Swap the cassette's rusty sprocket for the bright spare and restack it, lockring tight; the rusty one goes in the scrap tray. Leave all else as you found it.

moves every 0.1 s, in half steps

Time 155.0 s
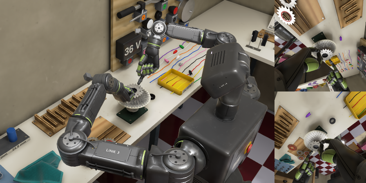C539 R513714544449532420528594520000t533578595i529610621m505541564r490537559l478537554e605682561 L504718528556511582496401516000t533422594i529389621m505460564r490462559l478462555e462695418

R501502497 L502500504
R501502497 L502498504i500506502
R502502499496500502500i499494501 L503496505501500502500
R504502500493500504500 L504494507499500503500
R505504502488498506500 L506494508494500505500i500507502
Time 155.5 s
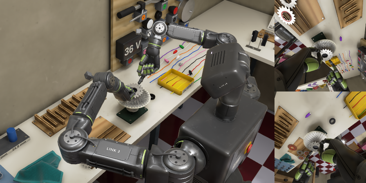C539 R514715545449529419526595518000t533578595i528607621m505541564r490537559l478537554e606682561 L504718529556514582498402518000t533422594i529389621m505460564r490462559l478462555e463694420

R504506503487498509500i499495502 L506492508492500506500
R501504497489500508500 L503492505494500505500
R499502494489500506500 L501494502495500503500i500507502
R498500492i500495502 Li500508503
Ri500495502
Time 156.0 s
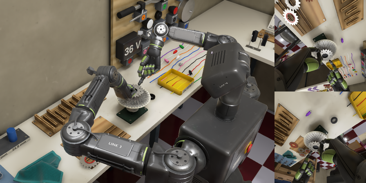C539 R515716546448521417522597511000t533578595i528608621m505541564r490537559l478537554e608685561 L505718530555522580501403525000t533422594i529390621m505460564r490462559l478462555e464690424

Ri500496502
Ri499496502 Li499507502
Ri499496502
Ri499496502 L500496500
hold
